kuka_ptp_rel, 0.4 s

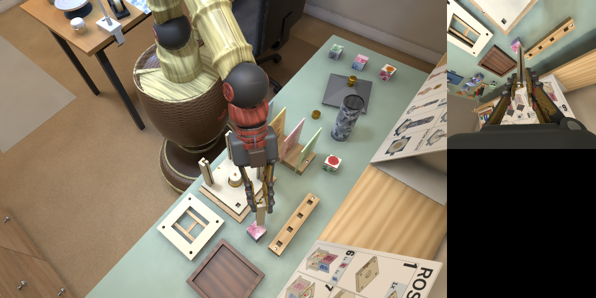R joints 30 3 28 86 -14 35 26, 606 -369 199, 34 -35 -88, 72 69 0, 19. Torso joints 73. Camera 723 -582 848, -35 38 -86, 82 57 -9

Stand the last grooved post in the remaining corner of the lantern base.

PTP_REL {A1 -2.69, A2 -2.13, A3 1.57, A4 0.56, A5 -10.90, A6 5.63, A7 24.77}
GRIP(9.7)
